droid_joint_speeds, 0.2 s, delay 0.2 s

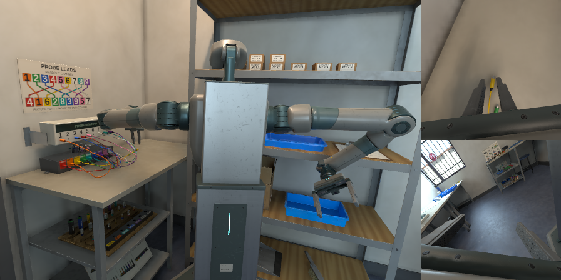R joints 69 111 -134 136 -84 93 -101, -118 -428 820, -89 31 -33, 45 66 -60, 128. L joints 74 57 -69 70 -106 73 -165, 759 554 861, 38 2 -92, 6 -100 0, 27. Torso joints 623. Base. Camera -889 128 1235, 98 -7 -20, -6 -100 4

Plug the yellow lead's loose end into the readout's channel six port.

[0.00, 0.00, 0.00, 0.00, 0.00, 0.00, 0.00, 0.00, -0.18, -0.02, -0.02, -0.05, -0.03, -0.21, -0.01, 0.79, 0.001, 0.000, 0.000, 0.00]
